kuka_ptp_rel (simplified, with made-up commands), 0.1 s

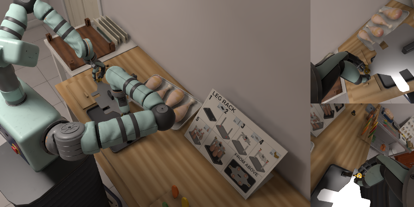R joints 80 51 -74 121 140 -126 -107, 347 -137 241, 18 29 -94, -50 -79 -34, 19, tips 13 24 104, 18 55 105, 4 55 105. L joints 117 51 -120 118 101 -57 106, 404 114 241, -35 -1 -94, -94 -3 35, 19, tips 12 -23 104, 18 -55 105, 3 -55 106. Torso joints 351. Base. Camera -155 -769 1262, 47 43 -77, 67 -75 0

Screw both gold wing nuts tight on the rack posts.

R: PTP_REL {A1 0.60, A2 0.59, A3 -0.76, A4 -0.56, A5 0.15, A6 3.87, A7 6.66}
R: GRIP(18.7)
L: PTP_REL {A1 -2.61, A2 1.53, A3 2.65, A4 -0.77, A5 1.21, A6 1.62, A7 -16.01}
L: GRIP(19.2)
